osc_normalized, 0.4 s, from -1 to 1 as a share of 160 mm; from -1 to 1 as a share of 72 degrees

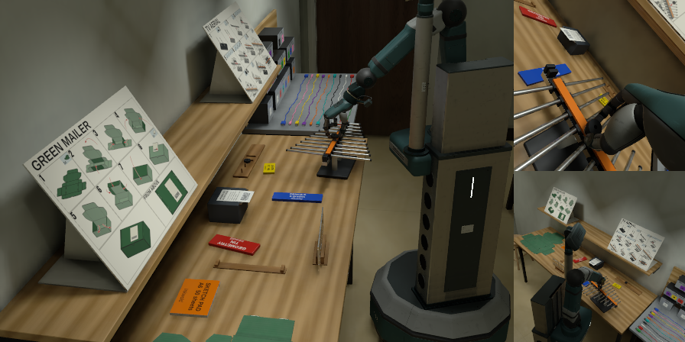R 109 421 162, 1 1 -100, 14 99 1, 12, tips 15 29 124, 15 66 125, 7 45 62. Base. Camera -1791 971 1025, 88 -12 -45, -16 -98 -7

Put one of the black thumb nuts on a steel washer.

[0.000, 0.001, -0.008, 0.000, 0.000, 0.000, 1.00, 0.000, 0.000, 0.000, 0.000, 0.000, 0.000, 0.000, 0.000, 0.000, 0.000, 0.000, 0.000]
